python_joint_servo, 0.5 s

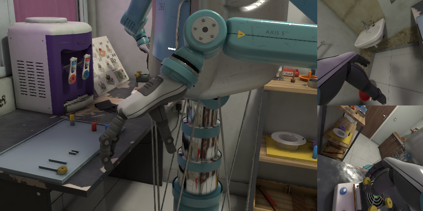R joints 9 50 135 43 -64 -108 132, -119 -637 842, 0 0 -100, -30 95 0, 20, tips 13 28 124, 24 64 125, 6 63 125. L joints -21 56 3 134 29 -64 38, 350 340 921, 0 0 -100, -100 0 0, 96, tips 15 12 123, 21 -106 124, 4 -106 125. Torso joints 379. Base. Camera 533 787 1163, -41 -86 -31, -90 43 2
right.servo_j([0.155, 0.870, 2.351, 0.747, -1.112, -1.878, 2.301])
right.gripper.move(0.020)
right.move_thumb(0.013, 0.028, 0.124)
right.move_index(0.024, 0.064, 0.125)
right.move_middle(0.006, 0.063, 0.125)
left.servo_j([-0.367, 0.976, 0.052, 2.335, 0.500, -1.110, 0.664])
left.gripper.move(0.096)
left.move_thumb(0.015, 0.012, 0.123)
left.move_index(0.021, -0.106, 0.124)
left.move_middle(0.004, -0.106, 0.125)
torso.move(0.379)
base.move(0.000, 0.000, 0.000)

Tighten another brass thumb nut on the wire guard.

right.servo_j([0.286, 0.609, 2.043, 1.161, -1.096, -1.738, 1.714])
right.gripper.move(0.024)
right.move_thumb(0.014, 0.026, 0.124)
right.move_index(0.024, 0.067, 0.125)
right.move_middle(0.006, 0.064, 0.125)
left.servo_j([-0.369, 0.976, 0.053, 2.336, 0.500, -1.109, 0.664])
